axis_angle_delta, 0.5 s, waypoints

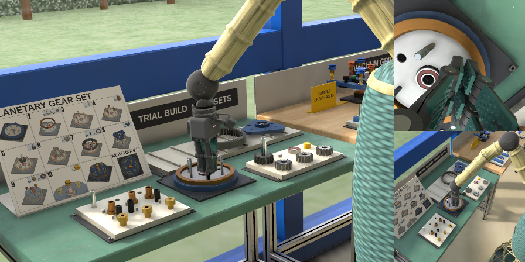R 696 -127 69, 0 0 -100, -15 99 0, 4. Camera -224 1076 615, 59 -75 -28, -79 -61 -6

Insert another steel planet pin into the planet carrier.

position: 0.1 0.0 -0.3; rotation: 0.76 -0.65 -0.06 0.1; gripper: 1.8
